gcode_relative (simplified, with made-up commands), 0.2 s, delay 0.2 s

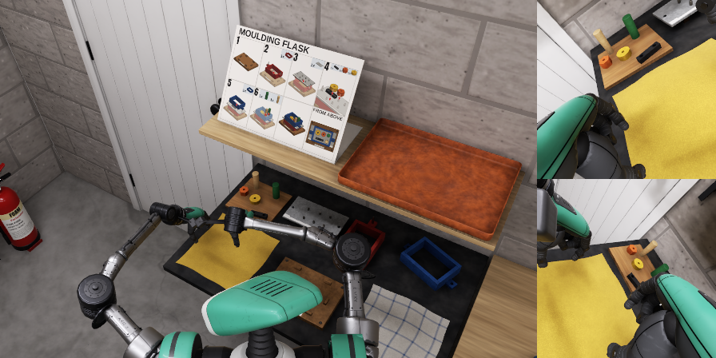R 584 94 924, 0 -1 -100, 100 1 0, 32, tips 15 15 124, 15 79 125, 6 44 74, -10 40 66, -22 39 60. L 670 232 832, -7 -10 -99, -86 51 1, 32, tips 15 -15 125, 15 -79 125, 6 -44 74, -10 -40 66, -21 -39 60. Base. Camera -440 -71 2186, 71 4 -70, 1 -100 -4

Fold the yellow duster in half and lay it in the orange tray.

T1 G91 G1 X0.0 Y0.0 Z0.0 A0.0 B0.0 C0.0 S31.9
T2 G91 G1 X0.6 Y-0.6 Z-0.7 A0.0 B-0.1 C-0.6 S31.5
